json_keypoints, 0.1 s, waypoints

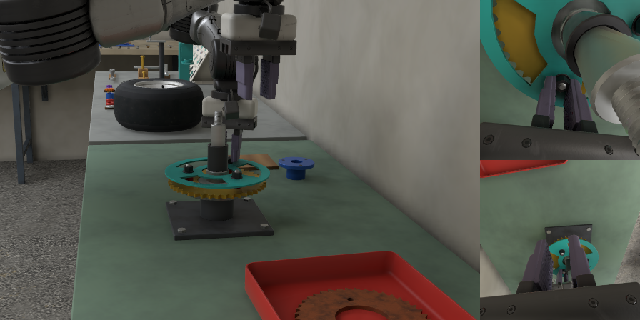R 504 -334 271, 0 0 -100, -97 -23 0, 23. L 480 -80 108, -1 -7 -100, -98 22 0, 14. Base. Camera 419 -1238 418, 7 96 -27, 100 -6 3
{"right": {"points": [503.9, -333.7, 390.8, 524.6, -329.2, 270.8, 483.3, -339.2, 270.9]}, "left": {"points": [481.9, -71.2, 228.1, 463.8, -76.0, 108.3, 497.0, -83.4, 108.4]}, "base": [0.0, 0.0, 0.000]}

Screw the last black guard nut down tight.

{"right": {"points": [504.9, -333.5, 390.7, 525.7, -329.0, 270.7, 484.4, -339.0, 270.7]}, "left": {"points": [490.6, -75.5, 228.2, 475.2, -73.2, 108.4, 495.9, -90.6, 108.5]}}
